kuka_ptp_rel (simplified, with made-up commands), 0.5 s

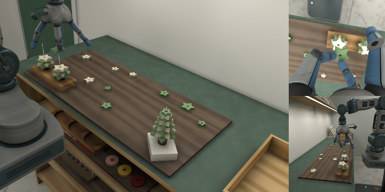R joints -81 71 -12 115 1 77 -46, 353 204 190, 0 0 -100, 59 81 0, 12, tips 0 -14 157, 97 0 156, 0 17 158, -109 0 150. Torso joints 564. Base. Camera -202 -710 639, 64 54 -54, 67 -74 6

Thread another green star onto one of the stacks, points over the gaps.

PTP_REL {A1 -0.14, A2 0.93, A3 0.35, A4 3.81, A5 -1.35, A6 -4.24, A7 0.98}
GRIP(0.0)
